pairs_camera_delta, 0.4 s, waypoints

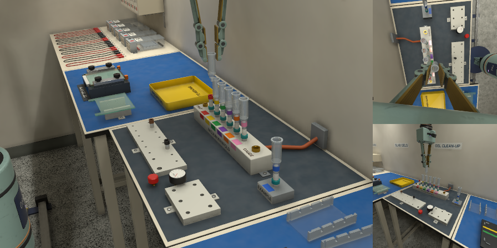R 67 -198 1118, 7 91 42, -99 12 -9, 25. Base. Camera 600, -7 -90 -44

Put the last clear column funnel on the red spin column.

position x=-1 y=-36 z=+102 rotation rx=+0.6 ry=-8.1 rz=-3.8 grip=-4 | base forward=+0 left=+0 turn_left=+0.0
